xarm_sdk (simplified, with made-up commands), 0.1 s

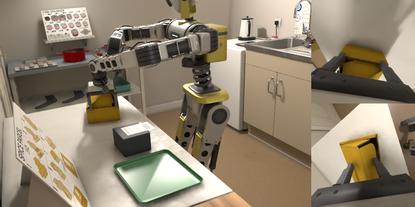R 441 -121 990, 28 -3 -96, -95 11 -29, 59. L 489 44 934, -2 -22 -98, 99 -11 0, 104. Base. Camera 612 1445 1434, -24 -91 -34, -96 28 -6
right.set_servo_cartesian([441.5, -121.1, 990.1, -163.4, 0.2, -96.7])
right.set_gripper_position(454)
left.set_servo_cartesian([489.4, 43.8, 934.2, 180.0, 12.8, 83.6])
left.set_gripper_position(805)
base.move(0.0, 0.0, 0.0)

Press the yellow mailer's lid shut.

right.set_servo_cartesian([449.8, -121.8, 972.2, -165.9, 0.0, -96.7])
right.set_gripper_position(451)
left.set_servo_cartesian([489.6, 45.4, 922.2, 179.8, 12.1, 83.8])
left.set_gripper_position(804)
